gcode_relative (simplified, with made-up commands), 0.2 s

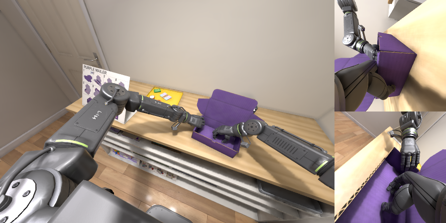R 552 -115 15, 1 0 -100, 28 96 1, 28, tips 12 18 104, 18 59 106, 3 59 105, -10 59 102, -23 61 91. L 600 14 34, 62 -21 -75, 17 98 -13, 4, tips 11 -33 102, 18 -48 104, 3 -50 106, -11 -51 102, -23 -53 92. Base. Camera 126 31 567, 67 26 -70, 37 -93 0

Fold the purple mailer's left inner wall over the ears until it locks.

T1 G91 G1 X0.0 Y0.0 Z0.0 A0.0 B0.0 C0.0 S33.7
T1 M100 (thumb) 0.6 1.0 0.0
T2 G91 G1 X0.7 Y-0.1 Z0.4 A0.0 B-0.3 C0.0 S0.0
